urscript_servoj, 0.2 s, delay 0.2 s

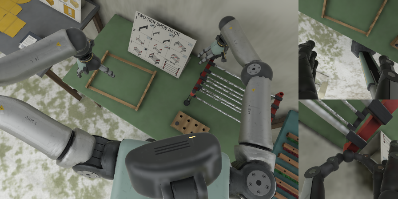R joints 92 9 -126 37 -68 29 15, 701 -218 247, -1 1 -100, -32 95 1, 17, tips 0 -18 143, 23 87 141, 0 17 145, -23 81 144. L joints -22 129 23 123 -66 27 -126, 429 363 443, -1 0 -100, 0 -100 0, 126, tips 0 76 145, 23 -74 147, 0 -74 147, -23 -74 147. Torso joints 900. Base. Camera 95 61 1260, 28 5 -96, 14 -99 -1
servoj([1.6000, 0.1610, -2.1978, 0.6491, -1.1833, 0.5106, 0.2590]) # right
rq_move(221) # right
set_thumb([0.000, -0.018, 0.143]) # right
set_index([0.023, 0.087, 0.141]) # right
set_middle([0.000, 0.017, 0.145]) # right
set_ring([-0.023, 0.081, 0.144]) # right
servoj([-0.3828, 2.2482, 0.4030, 2.1406, -1.1544, 0.4738, -2.2023]) # left
rq_move(0) # left
set_thumb([0.000, 0.076, 0.145]) # left
set_index([0.023, -0.074, 0.147]) # left
set_middle([0.000, -0.074, 0.147]) # left
set_ring([-0.023, -0.074, 0.147]) # left
set_torso([0.900])
set_base([0.000, 0.000, 0.0000])

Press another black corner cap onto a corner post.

servoj([1.5989, 0.1550, -2.2045, 0.6407, -1.1912, 0.5213, 0.2541]) # right
rq_move(215) # right
set_thumb([0.000, -0.020, 0.143]) # right
set_middle([0.000, 0.018, 0.146]) # right
set_base([0.000, 0.000, 0.0001])
